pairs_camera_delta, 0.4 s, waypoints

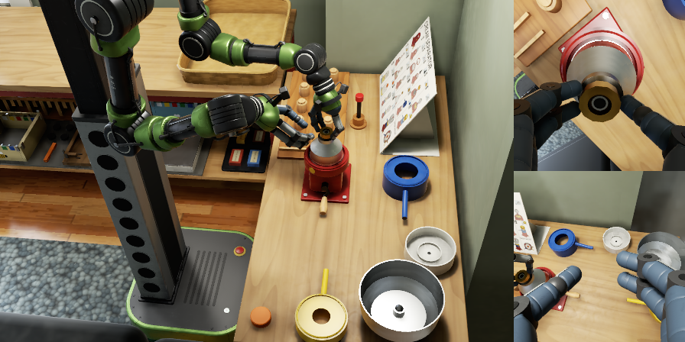R 111 -94 1443, 81 34 47, 11 71 -70, 34, tips 0 -26 145, 12 25 147, -12 25 147. L 206 -120 1797, 6 68 73, 63 54 -55, 36, tips 0 28 145, 12 -25 147, -12 -25 146. Base. Camera 2190, -9 -69 -72

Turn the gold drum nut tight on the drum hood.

R: position x=+0 y=+0 z=+0 rotation rx=-0.1 ry=+0.0 rz=+0.0 grip=+1 thumb thumb_x=+0 thumb_y=+0 thumb_z=+0 index index_x=+0 index_y=+0 index_z=+0 middle middle_x=+0 middle_y=+0 middle_z=+0 | L: position x=+0 y=+1 z=+0 rotation rx=+0.3 ry=+6.8 rz=+6.4 grip=-18 thumb thumb_x=+0 thumb_y=-7 thumb_z=-2 index index_x=+0 index_y=+5 index_z=-1 middle middle_x=+0 middle_y=+6 middle_z=-2 | base forward=+0 left=+0 turn_left=+0.0
